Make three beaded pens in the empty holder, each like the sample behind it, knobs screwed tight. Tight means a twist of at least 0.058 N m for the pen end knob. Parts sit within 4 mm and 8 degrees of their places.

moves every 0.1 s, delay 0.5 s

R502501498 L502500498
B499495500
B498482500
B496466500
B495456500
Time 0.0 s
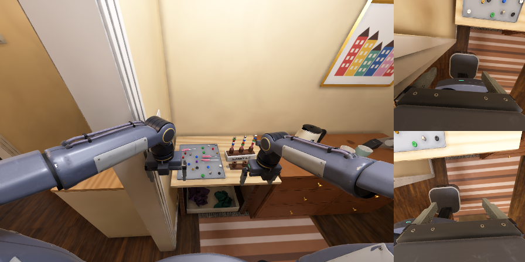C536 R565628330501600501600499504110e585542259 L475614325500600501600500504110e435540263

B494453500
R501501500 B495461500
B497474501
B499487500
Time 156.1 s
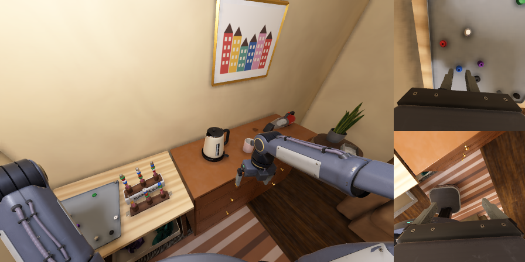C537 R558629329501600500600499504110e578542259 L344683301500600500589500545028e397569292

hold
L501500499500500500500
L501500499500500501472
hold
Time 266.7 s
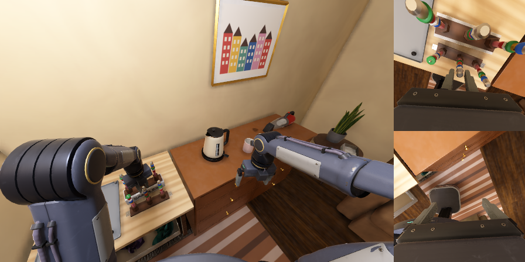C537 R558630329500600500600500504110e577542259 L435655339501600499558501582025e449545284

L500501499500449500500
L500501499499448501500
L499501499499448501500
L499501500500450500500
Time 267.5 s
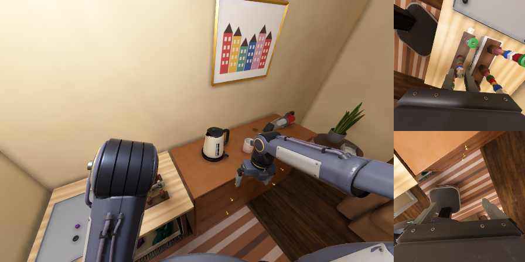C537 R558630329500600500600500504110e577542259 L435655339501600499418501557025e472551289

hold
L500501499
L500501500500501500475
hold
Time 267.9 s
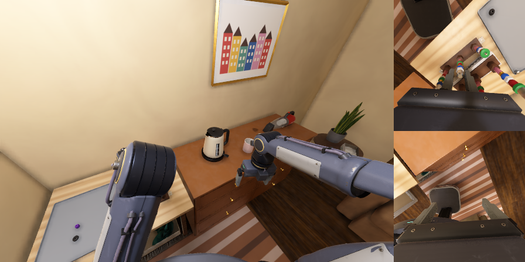C537 R558630329500600500600500504110e577542259 L435655339501600499405501531025e476553290

hold
hold
hold
hold
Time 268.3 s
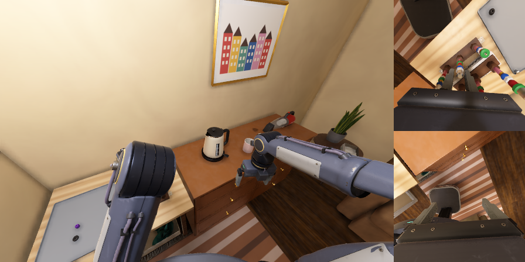C537 R558630329500600500600500504110e577542259 L435655339501600500405501531025e476553290

L499501499500501500500
L499501499500517500500
L500501499500538500500
L500501498500549500500
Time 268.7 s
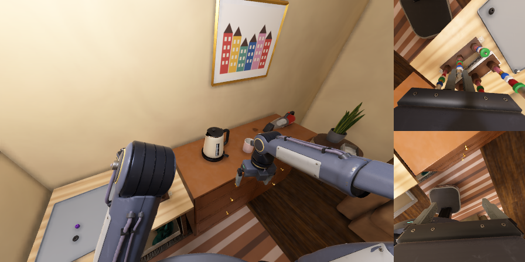C537 R558630329500600500600500504110e577542259 L435655339501600500405501531015e476553290

L499501498500551500500
L499501499501552499500
L499501499501552499500
L500501499500552500500
L500501499501553500500
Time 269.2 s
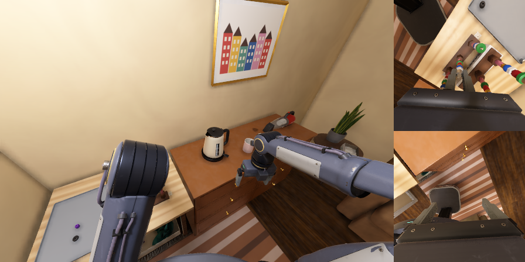C537 R558630329500600500600500504110e577542259 L435655339500600499423501564015e469550288

L500501499501551500500
L499501499501552500500
L500501500500551500500
L500501500500552499500e482498495
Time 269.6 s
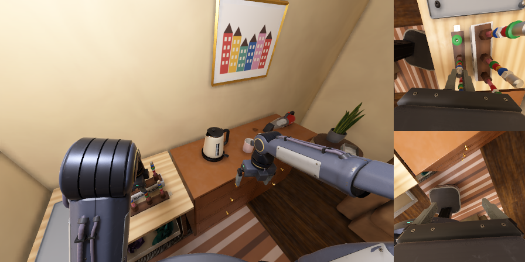C537 R558630329500600500600500504110e577542259 L435655339501600500492500600015e457546285

L500501500501551499500
L500501499501551499500
L500501499501551500500
L500501499501552500500
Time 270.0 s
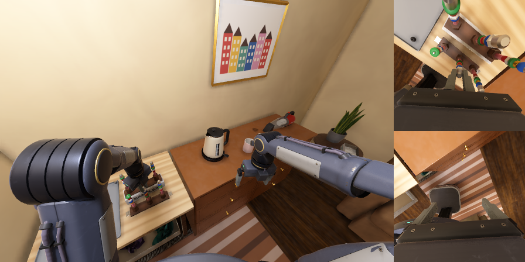C537 R558630329500600500600500504110e577542259 L435655339500600500565500576015e446544283

L500501499501553500500
L500501499501551499500
L500501499500552499500
L500501499500552500500
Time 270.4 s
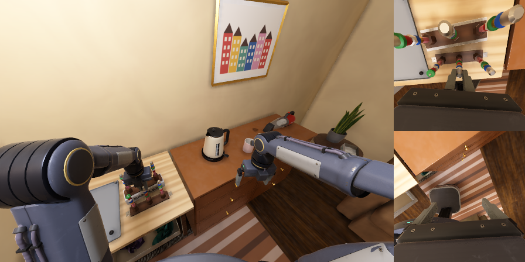C537 R558630329500600500600500504110e577542259 L435655339500600500600500509015e439544282

L500501499501551500500
L500501499501552500500
L500501499500552499500e492501497
L500501499500551499500
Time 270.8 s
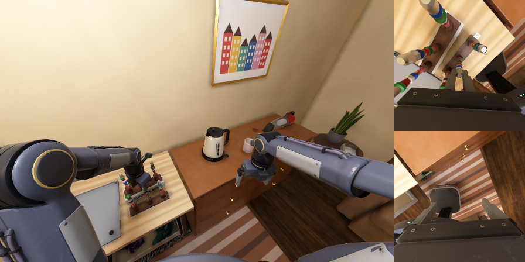C537 R558630329500600500600500504110e577542259 L435655339501600500576500435015e432545281

L501501499501551500500
L500501499501551500500
L500501499500552500500
L500501499500553499500
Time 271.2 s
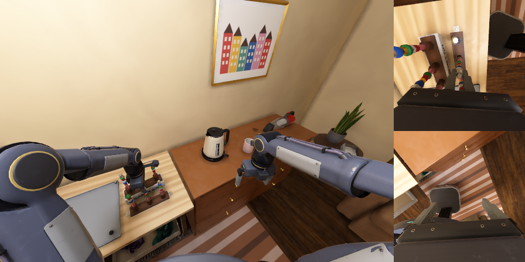C537 R558630329500600500600500504110e577542259 L435655339501600500508500400015e427546281

L500501499501552499500
L500501499501550499500
L501500499500534500500
L501500499500513500500
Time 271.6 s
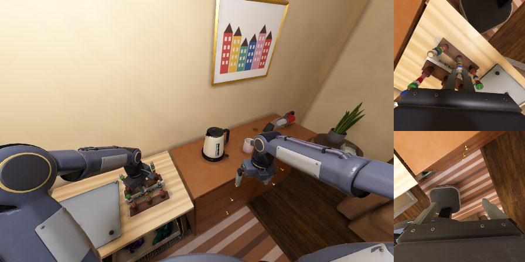C537 R558629329500600500600500504110e577542259 L435655339501600500435500424015e423547281

hold
L500501499
L500501499500499499510
L500501499500500499509
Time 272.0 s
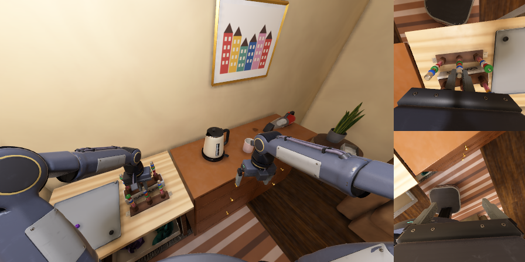C537 R558629329500600500600500504110e578542259 L435655339501600500401501489015e419548280

L500501499500500500500
hold
L501501499500498500500
L500501499500482500500
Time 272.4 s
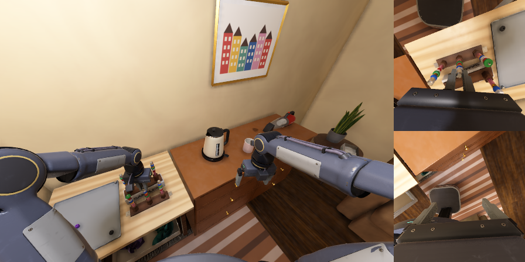C537 R558629329500600500600500504110e577542259 L435655339501600500400500494015e419548280

L500501499500462500500
L500500499500451500500
L500500499500448500500e512494498
L500501499500449500500
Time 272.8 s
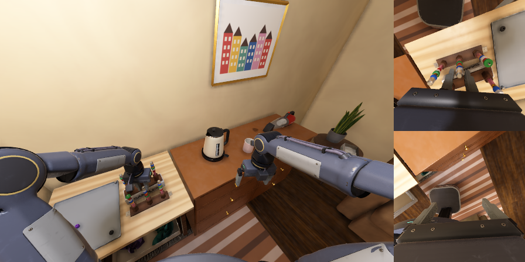C537 R558629329500600500600500504110e577542259 L435655339501600499400501494024e419548280

L500501499500448501500
L500501499500449501500
L500501499500448500500
L500501499500448500500
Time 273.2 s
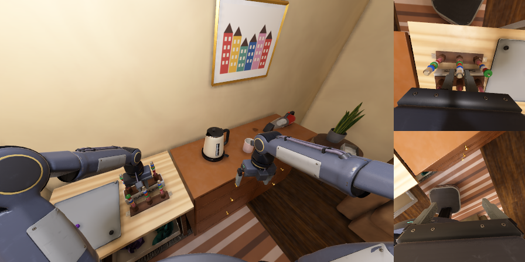C537 R558629329500600500600500504110e577542259 L435655339501600500420501441024e423547280

L500500499499448500500
L500500499499448500500
L500501499500448501500
L500501499500448501500e516497500
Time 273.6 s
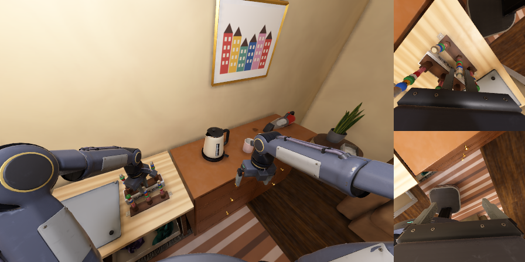C537 R558630329500600500600500504110e577542259 L435655339500600500485500401024e427546281

L500501499500448500500
L500501500500449500500
L499501499500449500500
L500501499500447500500
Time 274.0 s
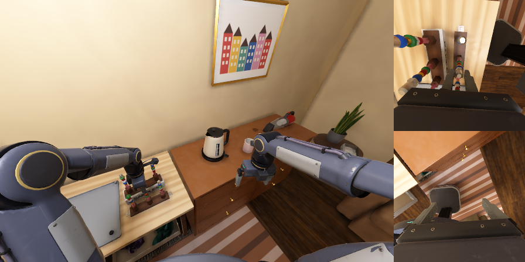C537 R558630329500600500600500504110e577542259 L435655339500600500560500420024e432545281

L500501499499449500500e519499501
L500501499499449500500
L500501499500449500500
L500501499500450501500
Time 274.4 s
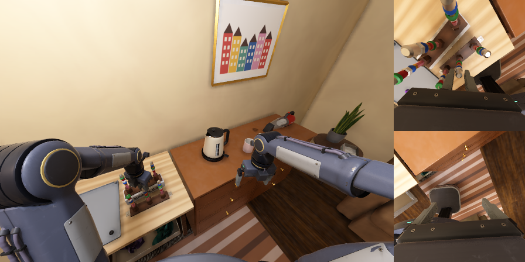C537 R558630329500600500600500504110e577542259 L435655339500600499599500487024e439544282

L500501499500449501500
L500501499500448500500
L500501499500448500500
L500501499500449500500e526505504
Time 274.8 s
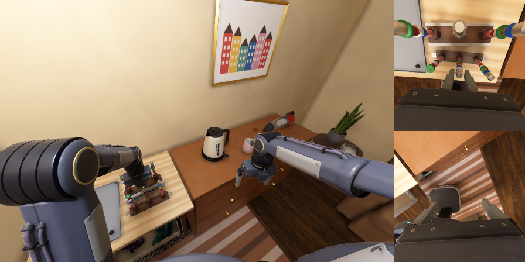C537 R558630329500600500600500504110e577542259 L435655339500600499579501561024e447544283

L500501499500448500500
L500501499500449500500
L500501499499448500500
L499501499500449500500
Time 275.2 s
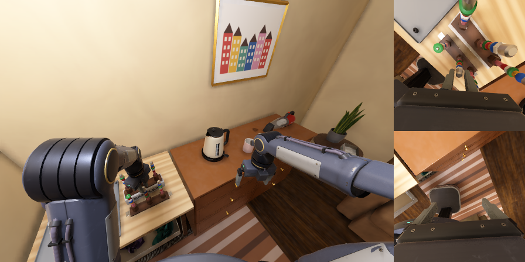C537 R558630329500600500600500504110e577542259 L434655339500600499513501599024e456546285

L499501499500449501500
L500501499500466500500
L500502500500487500500
hold
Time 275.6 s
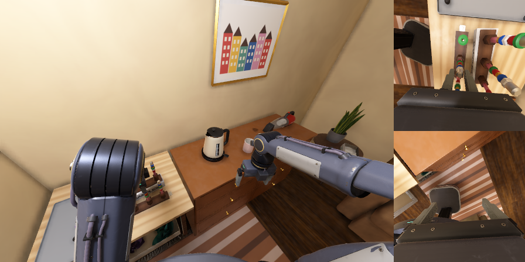C537 R558630329500600500600500504110e577542259 L435655339501600499439501579024e467549288

hold
L499501499
hold
L499501499500500500476
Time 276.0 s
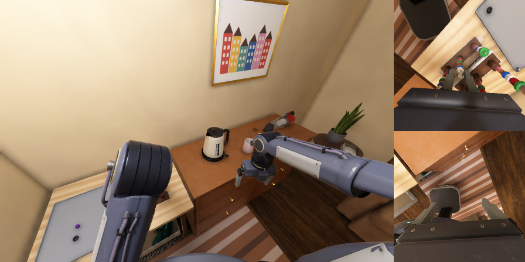C537 R558630329500600500600500504110e577542259 L435655339501600500405501531024e474553290

hold
hold
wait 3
L500501499500501500500
L500501499500518500500
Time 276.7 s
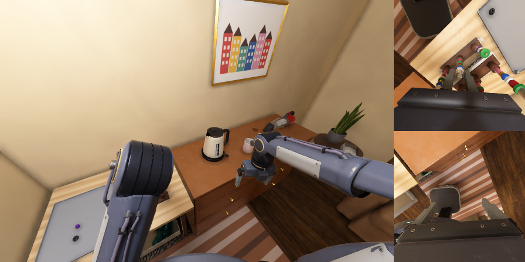C537 R558630329500600500600500504110e577542259 L434655339501600499405501531023e475553290

L500501499501539500500
L499501499501548499500
L499501499501551499500
L500501499501552499500
L500501499500551500500
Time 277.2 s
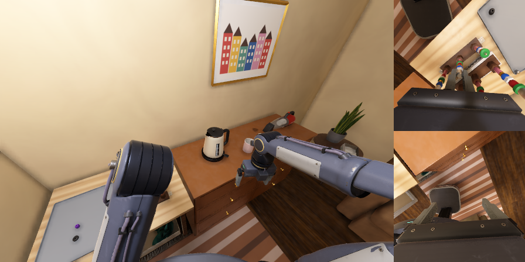C537 R558630329500600500600500504110e577542259 L434655339501600499406501535015e473552290

L500501499500552500500
L500501499501550499500e478494493
L499501499501550499500
L500501499501552499500
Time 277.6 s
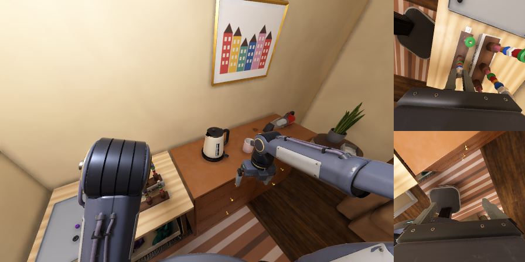C537 R558630329500600500600500504110e577542259 L434655339501600500454501589015e461547287

L500501499500552500500
L500501499500551500500
L500501499501552499500
L500501499501552499500
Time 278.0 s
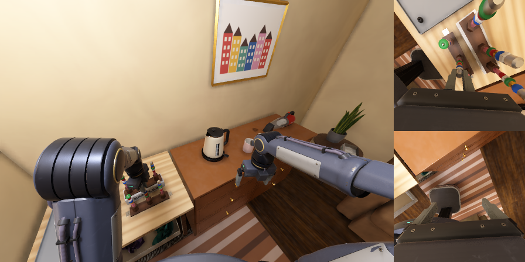C537 R558630329500600500600500504110e577542259 L435656339501600500530500595015e451545284

L500500499501551499500
L500500499500552499500
L500501499500552499500
L500501499501552499500
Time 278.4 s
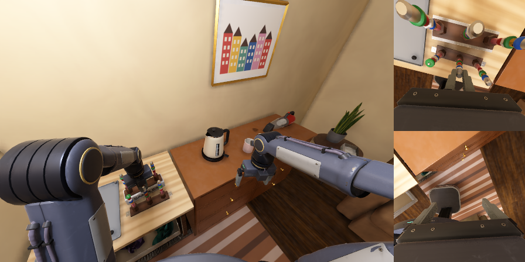C537 R558630329500600500600500504110e577542259 L435656339500600499589500546015e442544283

L500501499501552499500e489500495
L500500499501551499500
L501500499501552500500
L501500499501552500500
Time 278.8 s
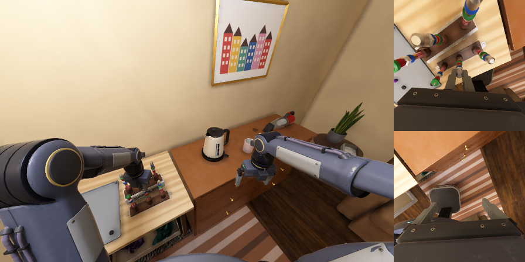C537 R558630329500600500600500504110e577542259 L434655339501600499595499469015e434545282

L500501499500551499500
L500501499500550499500
L500501499500541500500
L500501499500527500500
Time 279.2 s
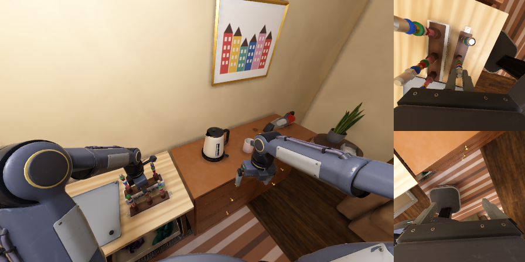C537 R558630329500600500600500504110e577542259 L434655339501600500545499411015e429545281

L500501499500519500500
L500501499501517500500
L500501498501517500500
L500501499500517499500
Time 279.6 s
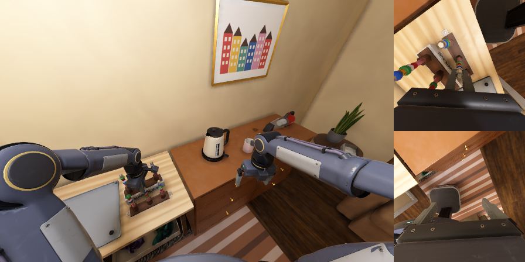C537 R558630329500600500600500504110e577542259 L435655339501600499472500404015e425547281

L500500499500517499500
L500500499500517500500
L500501499500500500500
hold
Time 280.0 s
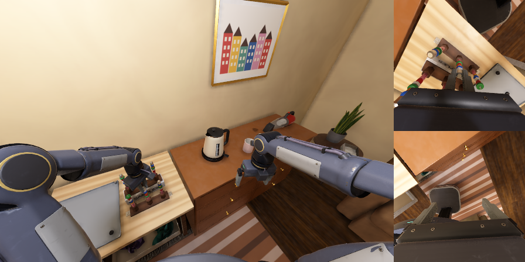C537 R558630329500600500600500504110e577542259 L435655339500600500445500417015e423547281

hold
hold
hold
hold
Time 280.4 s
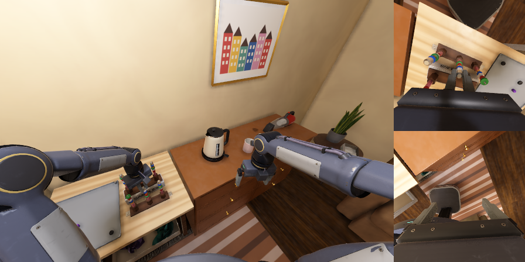C537 R558630329500600500600500504110e577542259 L435655339501600499428500431015e422547281

hold
L500501498500500500510
hold
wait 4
L500498500
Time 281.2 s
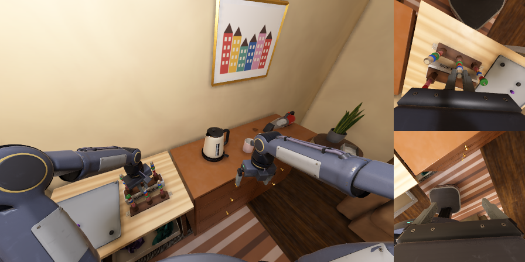C537 R558630329500600500600500504110e577542259 L435655339501600500432500427015e422547281

L500485500
L498470500500498500500
L491460504500493500500
L482458511500489500500
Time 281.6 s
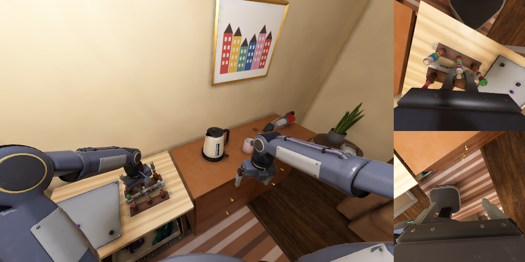C537 R558630329500600500600500504110e577542259 L435656339501600499432500427025e422547281

L472465517500486500500
L465474520500484500500
L459485522500483500500
L458495523500482500500
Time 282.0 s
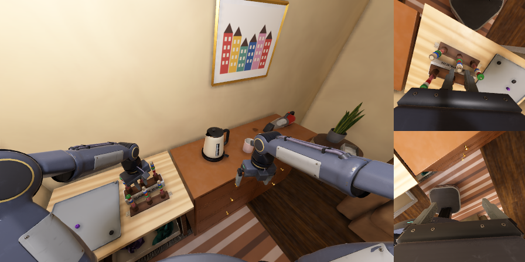C537 R558630329500600500600500504110e577542259 L433644340501600500436500423025e422545274

L458504522500482501500
L460512520500482501500
L462518517500482501500
L464523516501482500500
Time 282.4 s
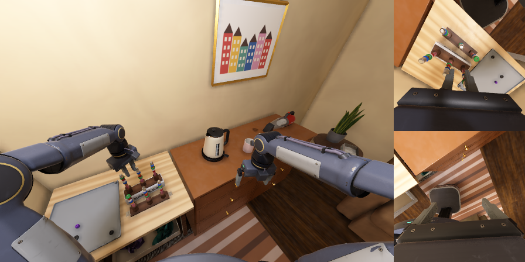C537 R558630330500600500600500504110e577542259 L418631349501600500455501411025e420546276

L466528515501482500500
L469531513500482501500
L471535511500482501500
L472538510501482501500
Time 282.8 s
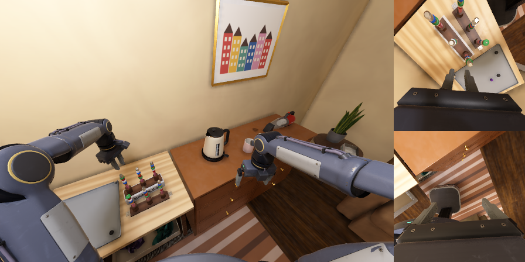C537 R558630329500600501600500504110e578542259 L401635358501600499481500402025e418552287

L474541509501483501500
L476543508500483500500
L479546506500484500500e493530521
L482548504500485501500
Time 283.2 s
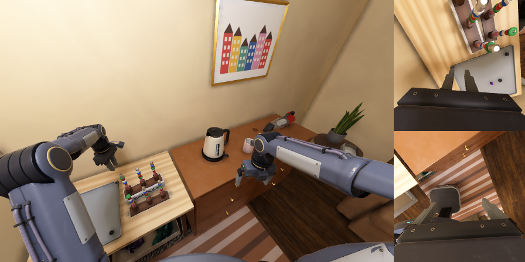C537 R558630329500600501600500504110e578542259 L387649365501600500509500400025e413562298

L488540503501489501500
L494530501501493500500
L498517500
L500506500
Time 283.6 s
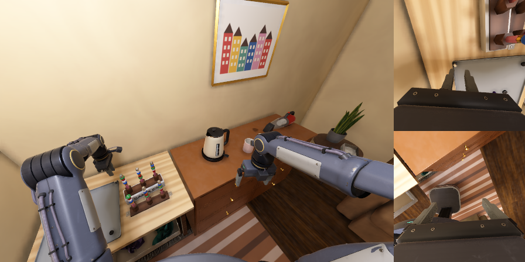C537 R558630329500600501600500504110e578542259 L376668369501600499534499406025e409575308

hold
hold
hold
hold
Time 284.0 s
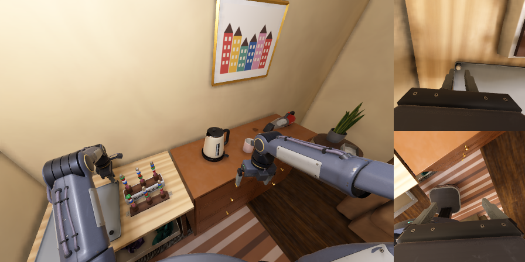C537 R558629329500600501600499504110e578542259 L372681370500600500545500411025e407584312

L501499499
hold
L501500499
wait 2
L501508499
L500516499
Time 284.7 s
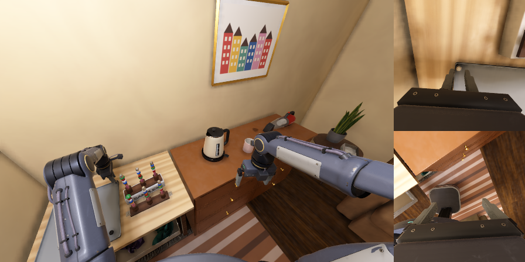C537 R558629329500600500600499504110e578542259 L373681370500600500545500411025e407583312

L500519499500499501500
L500516500
L501510500
hold
hold
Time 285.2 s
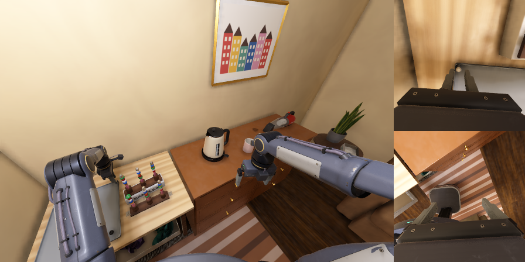C537 R558629329500600500600500504110e578542259 L373685370500600500545500411025e406585313

L501500499500500500475
hold
hold
hold
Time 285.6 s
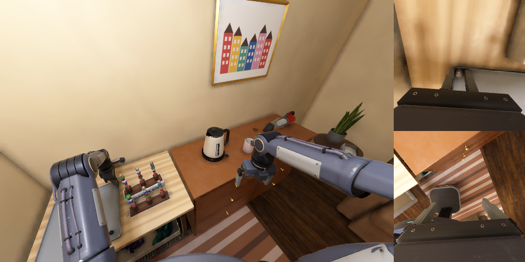C537 R558629329500600500600499504110e578542259 L373689370499600500546500411025e406588314

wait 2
L500498499
L500484499
L500469498500499500500
L502458491500494500500
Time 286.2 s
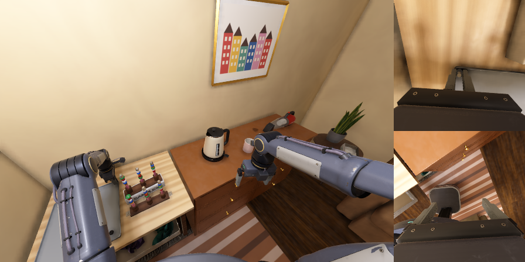C537 R558629329500600500600499504110e578542259 L373689370500600500546500411015e406588314

L504455483500488500500
L507459476500484500500
L509464470499483500500
L512468467499482500500
L515473468500482499500
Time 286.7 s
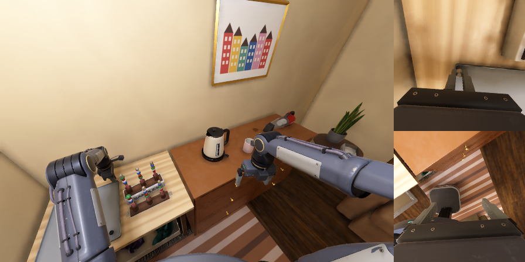C537 R558629329501600500600499504110e578542259 L373680369499600500548500412014e408580310

L518476470500482499500
L519479471499482500500e517474474
L522480473499482500500e518476474
L525481475499482500500
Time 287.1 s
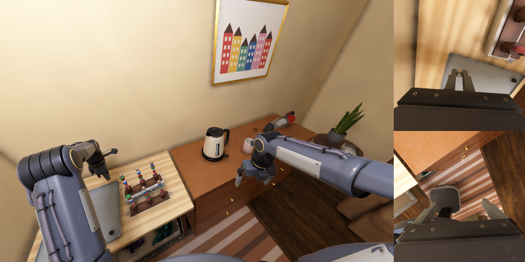C537 R558629329501600500600499504110e578542259 L376662359499600500567501426015e413563299

L528483476499482500500
L531485478500482499500
L536486481500482499500
L540488483499482500500
